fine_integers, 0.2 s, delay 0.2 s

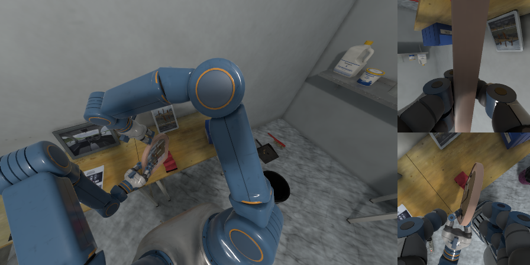R 473 36 406, 29 -20 -94, -66 -75 -4, 45, tips 0 -34 116, 15 33 117, -15 33 117. L 447 68 211, 57 -81 -17, 82 57 0, 0, tips 0 14 116, 15 -6 119, -15 -9 120. Camera 51 -33 837, 59 -28 -76, -43 -90 0
47326,3564,40602,28151,-10733,5245,4455,0,-3409,11612,1529,3306,11703,-1530,3307,11703,44684,6789,21089,8294,15899,-6973,0,0,1369,11624,1525,-649,11894,-1482,-925,12017

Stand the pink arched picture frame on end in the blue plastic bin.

47369,2916,39668,28010,-11428,5117,4203,0,-3109,11512,1529,3106,11703,-1530,3107,11703,44646,6787,21134,8370,15876,-7034,0,0,-400,10401,1507,766,11101,-1554,661,11102
